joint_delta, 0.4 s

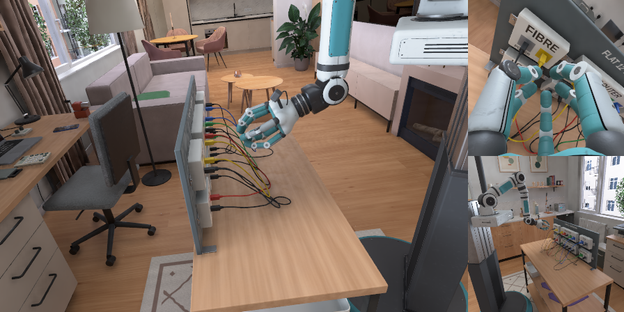R joints -51 55 124 18 -65 108, 479 406 1080, 77 50 -41, 41 -87 -29, 28, tips 0 -22 147, 21 -7 146, 13 18 146, -12 17 146, -21 -7 147. Torso joints 943. Base. Camera 146 1029 1410, 45 -75 -48, -88 -47 -9

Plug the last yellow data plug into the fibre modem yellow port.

R459452618532435527527t500488500i512496500m508511500r492511500l487496500
